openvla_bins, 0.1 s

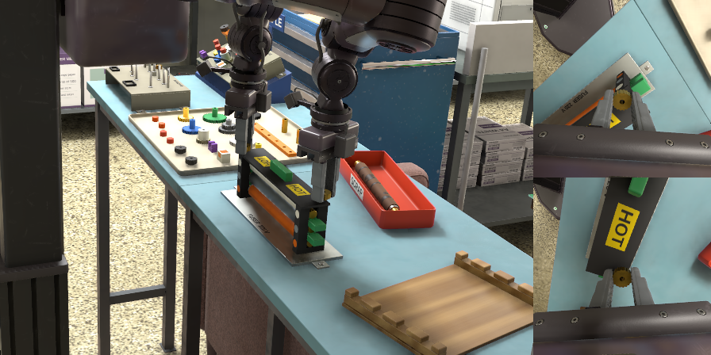R 98 25 1531, -6 93 37, 65 -25 72, 23. L -44 -63 1727, -6 92 38, 33 -34 88, 23. Base. Camera 706, 6 -93 -37

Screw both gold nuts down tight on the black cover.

128 128 128 125 169 145 0 128 128 128 125 168 144 0 128 128 128
